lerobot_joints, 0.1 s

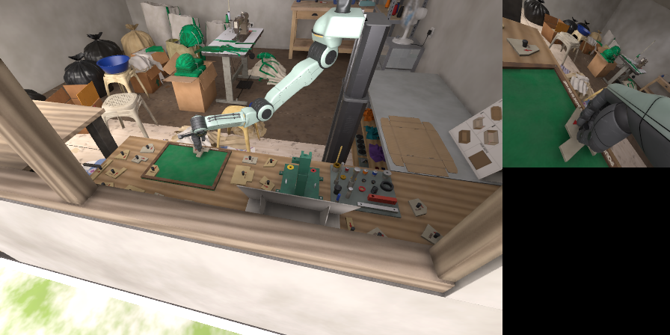R joints -41 52 47 -38 -102 92, 686 356 47, 1 0 -100, 53 -85 0, 5, tips 20 41 148, 32 64 150, 8 66 149, -13 51 70. Torso joints 580. Base. Camera 124 1271 886, 19 -69 -70, -97 -24 -2
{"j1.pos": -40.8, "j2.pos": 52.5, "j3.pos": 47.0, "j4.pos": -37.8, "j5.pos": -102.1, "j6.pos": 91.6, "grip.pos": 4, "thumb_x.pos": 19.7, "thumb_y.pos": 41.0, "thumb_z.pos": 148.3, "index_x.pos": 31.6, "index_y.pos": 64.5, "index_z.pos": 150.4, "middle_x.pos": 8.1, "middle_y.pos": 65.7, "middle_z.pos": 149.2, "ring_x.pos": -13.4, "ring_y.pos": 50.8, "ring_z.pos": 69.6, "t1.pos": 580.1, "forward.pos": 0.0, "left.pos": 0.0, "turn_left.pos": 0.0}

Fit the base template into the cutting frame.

{"j1.pos": -40.9, "j2.pos": 51.1, "j3.pos": 49.3, "j4.pos": -38.1, "j5.pos": -102.3, "j6.pos": 91.5, "grip.pos": 0, "thumb_x.pos": 21.2, "thumb_y.pos": 47.9, "thumb_z.pos": 146.4, "index_x.pos": 30.2, "index_y.pos": 60.4, "index_z.pos": 149.0, "middle_x.pos": 7.9, "middle_y.pos": 64.1, "middle_z.pos": 148.5, "ring_x.pos": -13.4, "ring_y.pos": 51.0, "ring_z.pos": 69.8, "t1.pos": 580.1, "forward.pos": -0.1, "left.pos": 0.0, "turn_left.pos": 0.0}
